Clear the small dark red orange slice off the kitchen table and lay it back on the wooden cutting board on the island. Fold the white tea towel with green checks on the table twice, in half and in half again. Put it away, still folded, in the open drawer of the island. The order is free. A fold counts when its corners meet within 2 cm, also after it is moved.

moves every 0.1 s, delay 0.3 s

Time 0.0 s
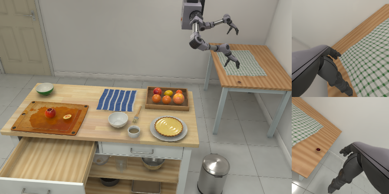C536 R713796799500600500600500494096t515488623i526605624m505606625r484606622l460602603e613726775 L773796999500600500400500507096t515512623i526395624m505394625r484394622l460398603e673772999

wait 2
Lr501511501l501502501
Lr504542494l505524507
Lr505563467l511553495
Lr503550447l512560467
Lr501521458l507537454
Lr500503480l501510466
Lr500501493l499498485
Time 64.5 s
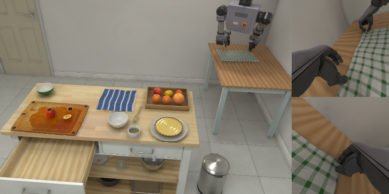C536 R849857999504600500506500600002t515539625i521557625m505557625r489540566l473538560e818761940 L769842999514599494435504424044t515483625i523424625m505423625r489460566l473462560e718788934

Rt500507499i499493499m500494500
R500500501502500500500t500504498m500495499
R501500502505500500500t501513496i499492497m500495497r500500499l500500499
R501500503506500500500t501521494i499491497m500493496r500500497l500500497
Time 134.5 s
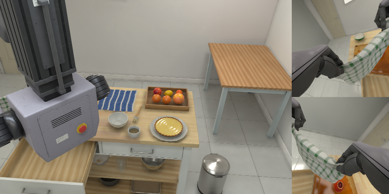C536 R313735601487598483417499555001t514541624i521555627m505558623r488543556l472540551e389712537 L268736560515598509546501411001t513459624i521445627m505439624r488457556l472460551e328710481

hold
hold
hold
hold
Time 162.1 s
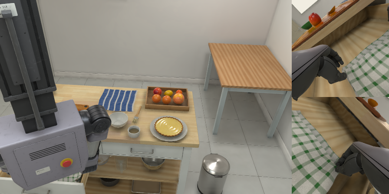C536 R392858547502599488461512591000t515536625i521550626m505550626r489540561l473537555e429765469 L320848540507600500492501400026t515474625i522432626m505432626r489460566l473462560e343754457

Rr500501498
Rr500501498l500501499
Rr500501499
Rr500501499l500501499
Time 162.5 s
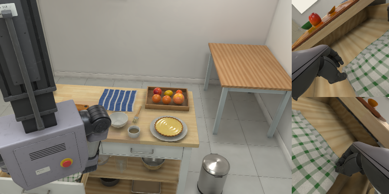C536 R391858547502599488461512592000t514536625i521550625m505549625r488541557l473539552e429765469 L320848540507600500492501400026t515474625i522432626m505432626r489460566l473462560e343754457

Rl500501499
hold
hold
hold
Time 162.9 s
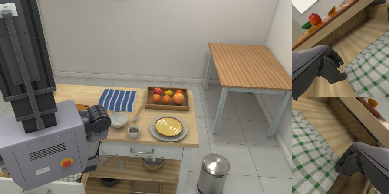C536 R392858547502599488461512591000t514536625i521549625m505549625r488543556l472540551e429765469 L320848540507600500492501400026t515474625i522432626m505432626r489460566l473462560e343754457

hold
hold
hold
hold
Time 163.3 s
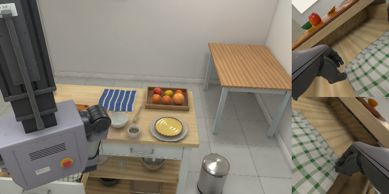C536 R391858547502599488461512591000t514536625i521549625m505549625r488543556l472540551e429765469 L320848540507600500492501400026t515474625i522432626m505432626r489460566l473462560e343754457

hold
hold
R500498503
R499496506
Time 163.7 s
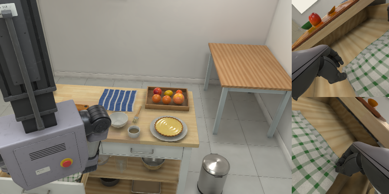C536 R391858547502599488461512591000t514536625i521549625m505549625r488543556l472540551e429765469 L320848540507600500492501400026t515474625i522432626m505432626r489460566l473462560e343754457

R498496509
R498497509
R499499509
R499500508
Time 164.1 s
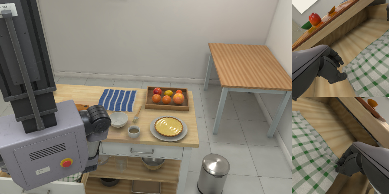C536 R391857548502599488461512592000t514536625i521549625m505549625r488543556l472540551e429765470 L320848540507600500492501400026t515474625i522432626m505432626r489460566l473462560e343754457

R499500506
hold
hold
hold
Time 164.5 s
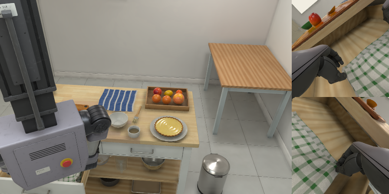C536 R390857552501599488461512591000t514536625i521549625m505549625r488543556l472540551e428764473 L320848540507600501492501400026t515474625i522432626m505432626r489460566l473462560e343754457

hold
R500500502t503520492i499491496m500493496r500500501
R499500504t502509496i500502500m500503499r500499504l500499503
R498500505t501493499i501514502m500517501r500497507l501497506
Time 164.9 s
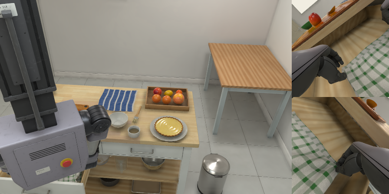C536 R390857552502599488461512591000t514536625i521549625m505549625r488543556l472540551e428764473 L320848540507600500492501400026t515474625i522432626m505432626r489460566l473462560e343754457

R498499505t501485499i502521500m500521500r500499506l500499505
R498499504t500483500i502518500m500519500r500499506l500499505
R498498504i501511499m500510500r500500504l500500504
R498496503t500497500m500503500r500499503
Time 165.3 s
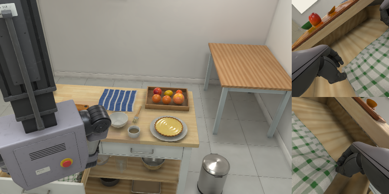C536 R390857554502599488461512592008t515535624i521558627m505559625r489541561l473538555e427764475 L320848540507600501492501400026t515474625i522432626m505432626r489460566l473462560e343754457

R499493503
R502489499501496501500
R505485496503492502500
R507484494504490503500
